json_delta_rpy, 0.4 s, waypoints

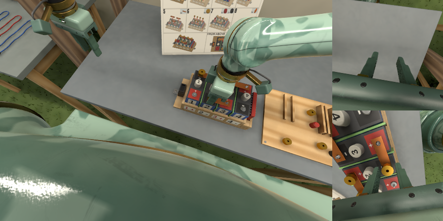R 368 -59 112, 0 1 -100, -100 9 0, 34. L 373 368 174, 0 0 -100, 13 99 0, 42. Base. Head 19 68. Camera 118 19 498, 36 12 -92, 32 -95 0

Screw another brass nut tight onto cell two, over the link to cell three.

{"right": {"position": {"x": 0.3, "y": 0.4, "z": 0.5}, "rotation": {"roll": -0.1, "pitch": -0.3, "yaw": 52.4}}, "left": {"position": {"x": 0.1, "y": 0.0, "z": -0.1}}}
